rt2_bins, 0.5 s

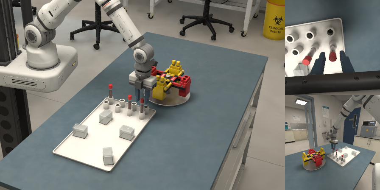R 591 -152 103, 0 0 -100, 97 -26 0, 33. Base. Camera 920 -1674 1093, -18 83 -53, 97 23 3

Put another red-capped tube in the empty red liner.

0 128 128 128 128 128 128 225 128 128 128
